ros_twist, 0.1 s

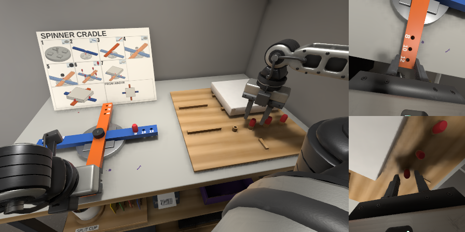R 232 -514 61, -1 0 -100, -97 -25 1, 40. L 369 -10 27, 30 -17 -94, -49 -87 0, 36. Base. Head -40 40. Camera 105 -55 401, 58 -49 -65, -65 -76 0

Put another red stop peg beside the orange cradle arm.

right_twist: {linear: {x: 0.002, y: -0.004, z: -0.047}, angular: {x: 0.00, y: 0.00, z: 0.00}}
right_gripper: {position: 0.040}
left_twist: {linear: {x: 0.000, y: 0.000, z: 0.000}, angular: {x: 0.00, y: 0.00, z: 0.00}}
left_gripper: {position: 0.001}
cmd_vel: {linear: {x: 0.000, y: 0.000}, angular: {z: 0.00}}
head: {pan: 0.00, tilt: 0.00}
